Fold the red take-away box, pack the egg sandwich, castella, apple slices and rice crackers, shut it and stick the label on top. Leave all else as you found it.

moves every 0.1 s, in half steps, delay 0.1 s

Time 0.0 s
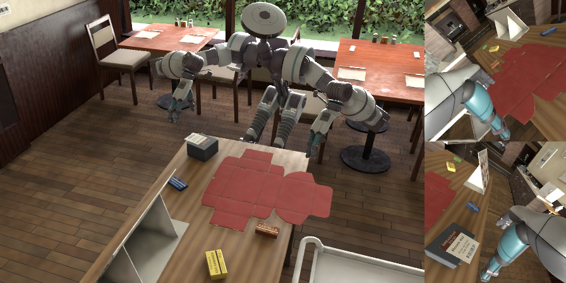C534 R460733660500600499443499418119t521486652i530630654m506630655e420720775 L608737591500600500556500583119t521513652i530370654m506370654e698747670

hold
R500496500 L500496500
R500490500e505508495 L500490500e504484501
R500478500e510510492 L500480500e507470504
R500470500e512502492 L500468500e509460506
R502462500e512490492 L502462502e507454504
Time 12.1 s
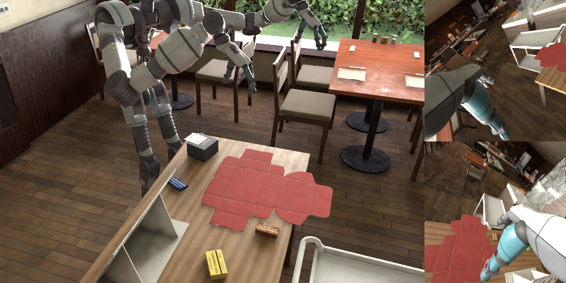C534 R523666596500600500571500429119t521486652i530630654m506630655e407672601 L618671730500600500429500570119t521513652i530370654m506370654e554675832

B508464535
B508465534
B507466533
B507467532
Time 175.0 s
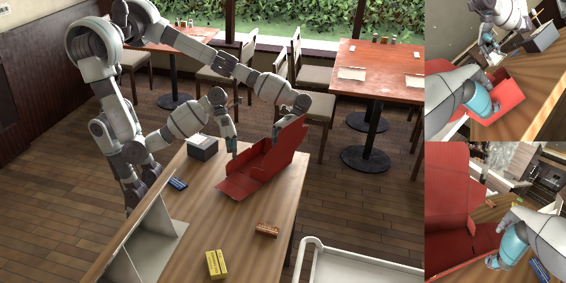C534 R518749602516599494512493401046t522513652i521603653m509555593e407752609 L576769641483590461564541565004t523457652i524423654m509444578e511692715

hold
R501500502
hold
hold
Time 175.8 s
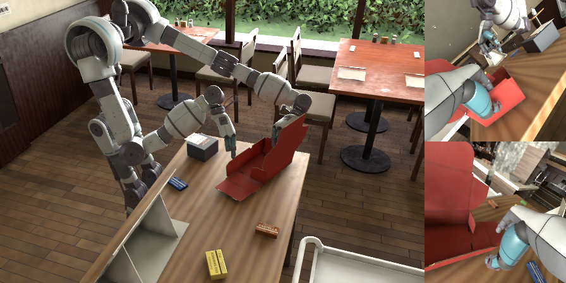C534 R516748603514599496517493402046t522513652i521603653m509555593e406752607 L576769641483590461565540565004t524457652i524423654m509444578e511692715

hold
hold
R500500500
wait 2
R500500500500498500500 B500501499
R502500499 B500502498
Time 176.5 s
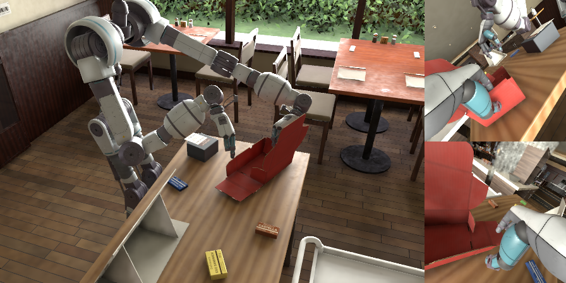C534 R516748603514599496517493402046t522513652i521603653m509555593e405752607 L576769641483590461565540565004t524457652i524423654m509444578e511692715

L501500502 B499503497
R504500500 L501500502500498500500 B499504497
R503500498500498500500 L501498502 B499505496
R504500500 B499506496
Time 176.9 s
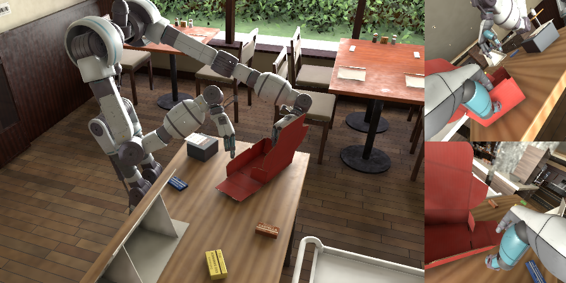C534 R516748603514599496518493402046t522513652i521603653m509555593e405752608 L576769641483590461565540565004t524457652i524423654m509444578e511692716

R504500500500498500500 L501500502498498501500 B499507495
R505500497500498500500 B499507494
R504500495500496500500 L502500503498496501500 B499508493
R506500494500496500500 L501498502 B499509492
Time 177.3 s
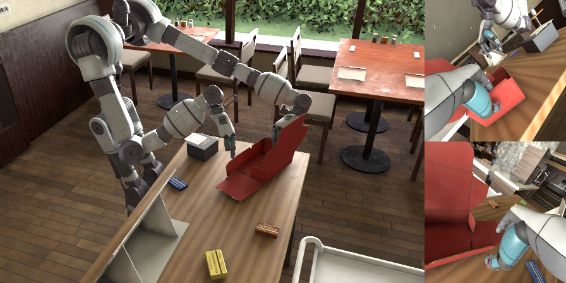C534 R516749604514599496518493402046t522513652i521603653m509555593e405752610 L576769641483590461565540565004t524457652i524423654m509444578e512693719

R507500496500496500500 L501500504500496500500 B499510492
R508498497 L501500504500496500500 B498511491
R507500496500496500500 L503500505498496501500 B498512491
R507500495500496500500 L503500505498496501500 B498512490
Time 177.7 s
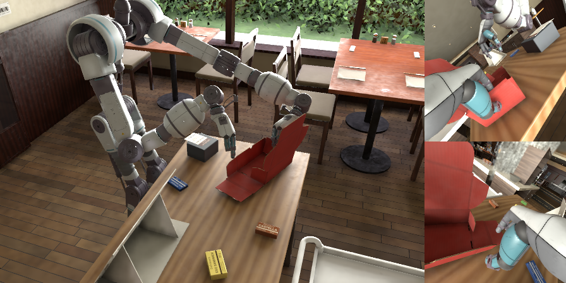C534 R516748603514599496518494402046t522513652i521603653m509555593e404751613 L576769641483591461565540565004t524457652i524423654m509444578e514695725

R508500494500496500500 L502500503498496501500 B498512490
R510500493500496500500 L502500503500494500500 B498513489
R510500493500496500500 L501500504 B498514489
R509500496500494500500 L502500506498496501500 B498515488
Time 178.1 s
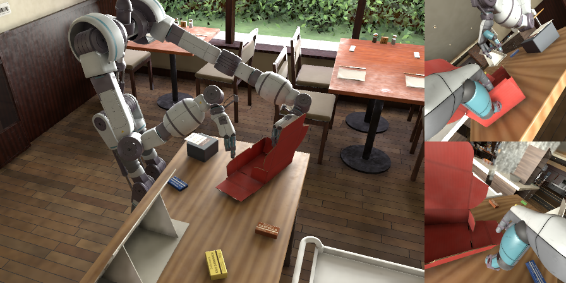C534 R516748603514599496518494402046t522513652i521603653m509555593e403751616 L576769641483590461564540565004t524457652i524423654m509444578e516696729

R511500494499494498500 L504500505498494501500 B498516488
R510500493499494498500 L502500503498494501500 B498516487
R509500493500496500500 L502498506500494500500 B498516487
R511498494500494500500 L502498506500494500500 B497516486
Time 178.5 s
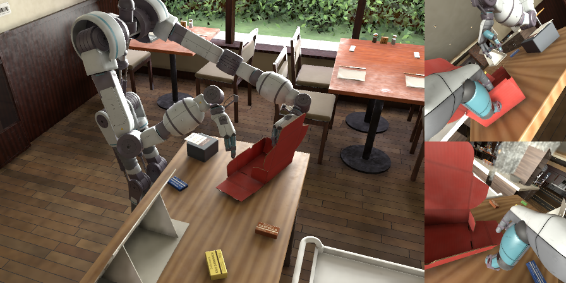C534 R516749604514599496519493402046t522513652i521603653m509555593e402750620 L576769641483590461564540565004t524457652i524423654m509444578e519697735

R512498493500494500500e502494486 L504500505498494501500 B497517486
R511500494500494500500 L501500504498494501500 B497517486
R510502494502494499500 L502500506498494501500 B498518486
R512502492502494499500 L504500507500494500500 B498518486
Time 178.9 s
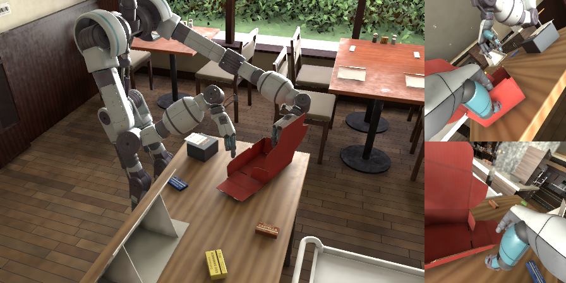C534 R516748604514599496519493402046t522513652i521603653m509555593e401749624 L576769641483590461564540565004t524457652i524423654m509444578e522699741

R512500492500494500500 L505500506498494501500 B498518485
R512498492500494500500 L504500504499494501500 B497518485
R512500492500494500500 L501500504499494501500 B497518485
R510500490499494499500 L503500506500494500500 B497518485
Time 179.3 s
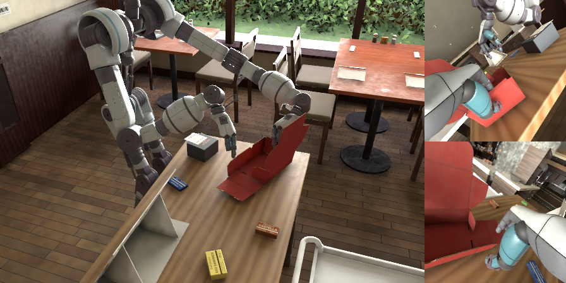C534 R516748604514599497519494402046t522513652i521603653m509555593e401748629 L576769642483590461564541565004t524457652i524423654m509444578e526700746

R512498492499494499500 L503498506500494500500 B497518485
R511500492500494500500 L503500506499494501500 B497518485
R513500493500494500500 L503500506497494500500 B498518486
R511500491500494500500 L506500506499494499500 B498518486
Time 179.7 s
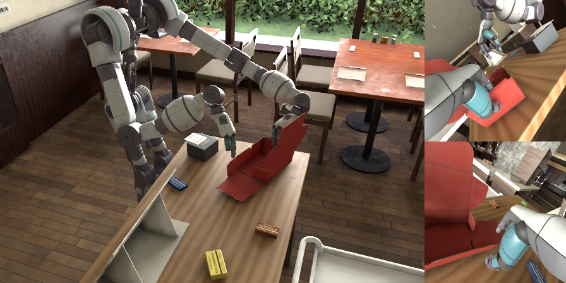C534 R516748604514599496519494402046t522513652i521603653m509555593e400747634 L576769642483590461564540565004t524457652i524423654m509444578e529701751

R513500493500494500500 L504500504500494500500 B498518486
R511500494500494500500 L502500504499494501500 B497517486
R511500494 L502500504499494501500 B497517486
R510500492500496497500 L503500506499494501500 B497517486
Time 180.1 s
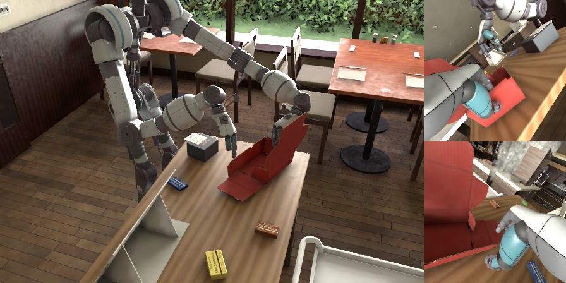C534 R517748604514599496519494402046t522513652i521603653m509555593e400747640 L576769642483590461564540565004t524457652i524423654m509444578e534703756

R509500492501494499500 L503498505500494500500 B498516487
R509500492500494500500 L503500505500494500500 B498516487
R511500493500494500500 L502500504 B498515488
R510500495 L500500503499496502500 B498515488
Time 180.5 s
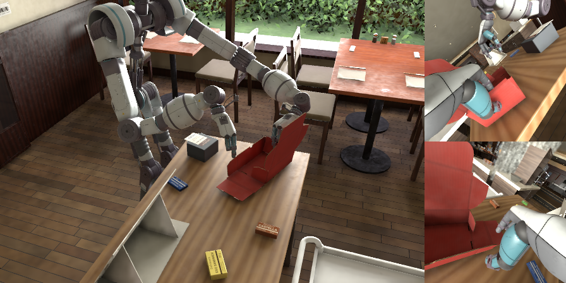C534 R517748604514599496519494402046t522513652i521603653m509555593e400746644 L576769642483591461564540566004t524457652i524423654m509444578e538704761

R508500494500496500500e499494489 L502500504499496502500 B498514488
R508500494500494500500 L502500504499494502500 B498514489
R508500493 L503500505 B498513489
R508500496500496500500 L502502504500496500500e506498515 B498512490
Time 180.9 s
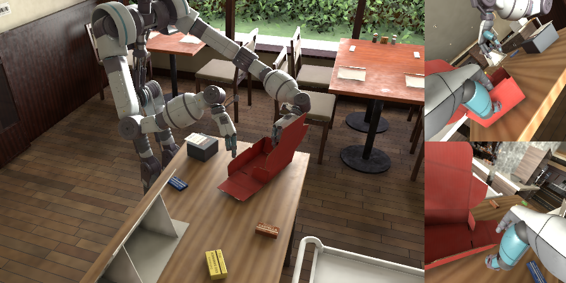C534 R517748604514599496519494402046t522513652i521603653m509555593e400745648 L576769642483590461564541565004t524457652i524423654m509444578e541704764

R508500496498496499500 L503498502498496499500e506496512 B498511490
R506500495 Lt505471488e503500512 B498511491
R505498494500498500500 L500498503499496502500 B498510492
R505500496500496500500 L500502503 B499510493
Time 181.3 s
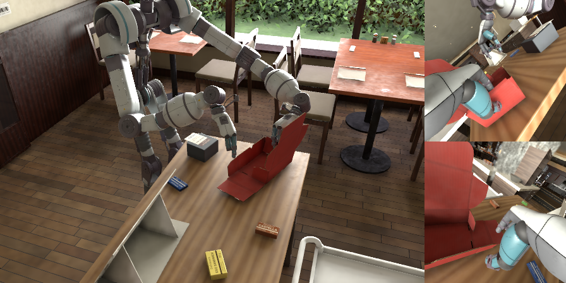C534 R517748604514599496519493402046t522513652i521603653m509555593e400744651 L576769642483590460564540565004t524457652i524423654m509444578e545704767

R506500495 L503500502500496500500 B499509493
R505500496500498500500 L504498501 B499508494
R504502498500498500500 B499506495
R504500498 L499500502499498502500 B499505495
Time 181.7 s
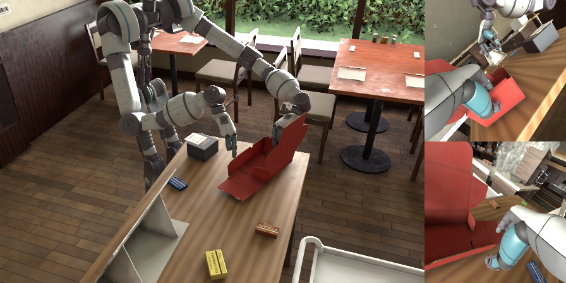C534 R517748604514599496519493402046t522513652i521603653m509555593e401744654 L577769642483591461564540566004t524457652i524423654m509444578e548704769

R502500497500498500500 L499498502 B499505496
B499504497
R501500498500498500500 B500503497
B500502498
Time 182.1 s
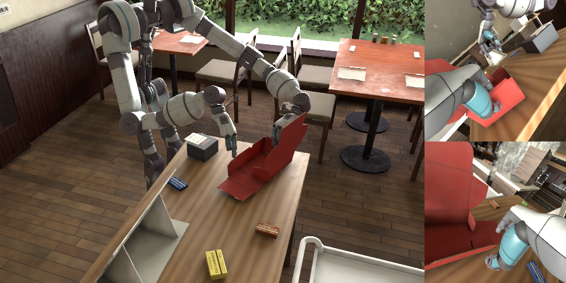C534 R517748604514599496519493402046t522513652i521603653m509555593e401743655 L576769643483590461564540566004t524457652i524423654m509444578e549705770

B500502499
hold
R502500501
hold
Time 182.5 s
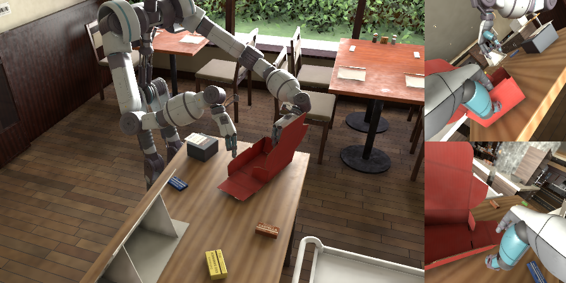C534 R517748604514599496519493402046t522513652i521603653m509555593e401743656 L576769642483590461564540565004t524457652i524423654m509444578e550705770

R500500500 L500500500
hold
hold
hold
R489510512501488503500 L500504500
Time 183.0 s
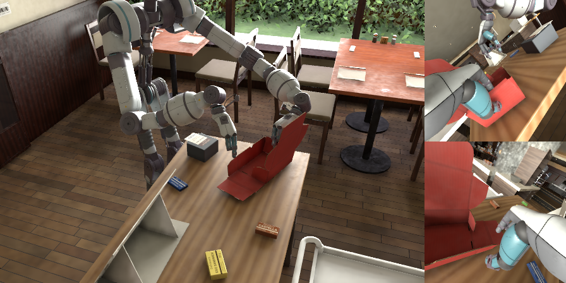C534 R517748604514599496519493402046t522513652i521603653m509555593e401743656 L576769643483590461564541565004t524457652i524423654m509444578e549705770

R478520521501476506500 L500510500
R469526527500470507500 L498516499
R472522527499470504500 L495522497
R472526527501470506500 L495530497t504472489i505531487
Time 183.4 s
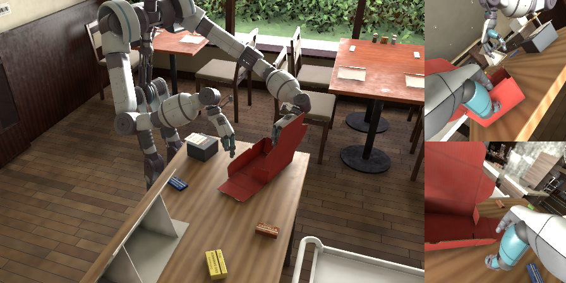C534 R512752609510599497535494406046t522513652i521603653m509555593e394744655 L577770642483590460564541565003t524456651i524422654m509444578e549705769

R475526526503470507500 L495536494t502472488
R476526525503470507500 L493536495
R476524520501472506500 L491536496
R485516511501482503500
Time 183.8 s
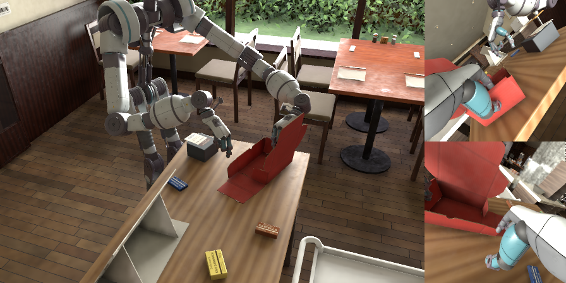C534 R506757615506600500554496416046t522513652i521603653m509555593e383744654 L577770642483590460563542565002t524454650i528421654m509444578e548705768

R497502501502492501500
hold
hold
hold
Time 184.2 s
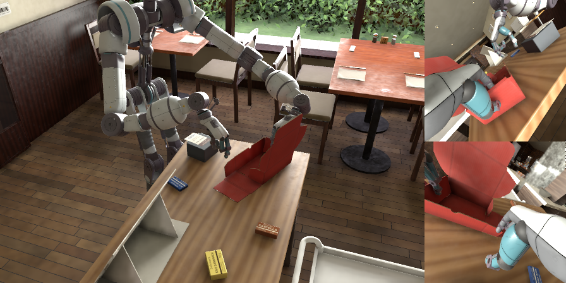C534 R504759616505600500559498419046t522513652i521603653m509555593e379744653 L576771642482590460563542565001t523453650i528420654m509444578e548706768

hold
R505498493
R508498491
hold
hold
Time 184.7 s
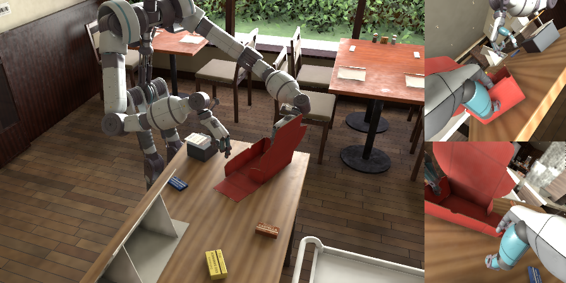C534 R505758616505600501559498419046t522513652i521603653m509555593e379744653 L576771642482590460563542565001t523453650i528420654m509444578e548706768

hold
R496532499498492499500e473498496
R489560498498482499500
R498556474500474500500
